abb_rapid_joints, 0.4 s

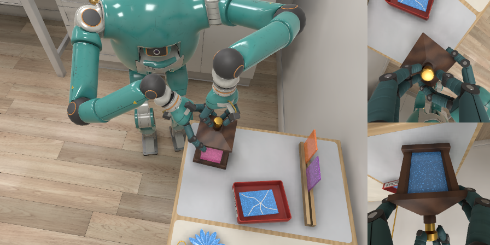R joints 92 32 -34 106 63 -81 -79, 534 102 905, 28 65 -70, -92 40 1, 110, tips 0 -66 145, 12 60 146, -12 63 147. L joints 139 60 -84 87 -68 97 -22, 548 128 972, 0 0 -100, 17 -99 0, 27, tips 0 23 145, 12 -22 146, -12 -21 146. Torso joints 330. Base. Camera 1018 -67 1691, -55 11 -83, 17 98 1
T_ROB_R: MoveAbsJ [92.2,31.9,-34.5,106.2,63.4,-80.8,-79.1], vmax, fine, tool0;
T_ROB_R: g_MoveTo 109.7;
T_ROB_R: Set_thumb [0.0,-65.5,145.0];
T_ROB_R: Set_index [11.5,59.6,146.4];
T_ROB_R: Set_middle [-11.5,63.1,146.9];
T_ROB_L: MoveAbsJ [138.9,59.6,-84.3,86.7,-68.4,96.6,-22.3], vmax, fine, tool0;
T_ROB_L: g_MoveTo 27.0;
T_ROB_L: Set_thumb [0.0,22.7,145.1];
T_ROB_L: Set_index [11.5,-21.6,146.0];
T_ROB_L: Set_middle [-11.5,-21.3,146.4];
Set_torso [329.8];
Set_base [0.0,0.0,0.0];

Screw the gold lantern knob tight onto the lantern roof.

T_ROB_R: MoveAbsJ [92.1,31.9,-34.5,106.2,63.4,-80.6,-79.2], vmax, fine, tool0;
T_ROB_R: g_MoveTo 94.8;
T_ROB_R: Set_thumb [0.0,-31.7,147.0];
T_ROB_R: Set_index [11.5,37.0,149.1];
T_ROB_R: Set_middle [-11.5,35.0,148.9];
T_ROB_L: MoveAbsJ [143.1,59.8,-91.1,86.3,-65.2,93.3,32.1], vmax, fine, tool0;
T_ROB_L: g_MoveTo 27.3;
T_ROB_L: Set_thumb [0.0,22.5,145.1];
T_ROB_L: Set_index [11.5,-21.8,146.0];
T_ROB_L: Set_middle [-11.5,-21.7,146.3];
Set_base [0.1,0.0,0.0];
